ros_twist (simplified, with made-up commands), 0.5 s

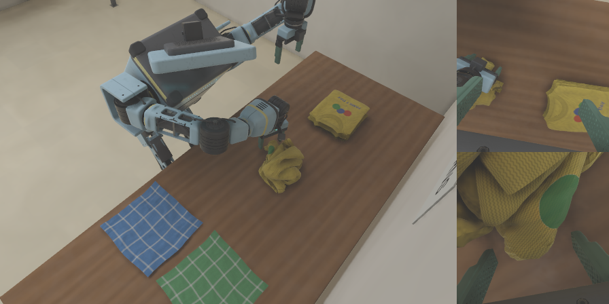R 440 144 810, 1 0 -100, -36 -93 -1, 85. L 351 298 1131, 5 -1 -100, 9 100 -1, 110. Base. Camera 879 -669 1903, -39 47 -79, 74 67 4

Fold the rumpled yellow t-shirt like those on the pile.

right_twist: {linear: {x: 0.000, y: 0.000, z: -0.024}, angular: {x: 0.00, y: 0.00, z: 0.00}}
right_gripper: {position: 0.085}
left_twist: {linear: {x: 0.000, y: 0.000, z: 0.000}, angular: {x: 0.00, y: 0.00, z: 0.00}}
left_gripper: {position: 0.110}
cmd_vel: {linear: {x: 0.000, y: 0.000}, angular: {z: 0.000}}
